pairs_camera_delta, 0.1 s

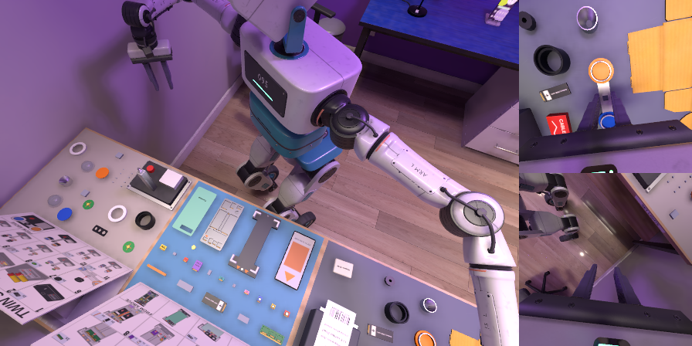R -360 -328 961, -2 50 87, -98 16 -11, 41. L 422 503 657, -2 49 87, 90 39 -21, 25. Base. Camera 826, 2 -49 -87

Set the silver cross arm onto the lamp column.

R: rotation rx=+0.1 ry=-0.1 rz=+0.0 | L: position x=-3 y=-15 z=-20 rotation rx=+0.0 ry=+0.5 rz=+0.9 grip=-10 | base forward=+0 left=+0 turn_left=+0.0
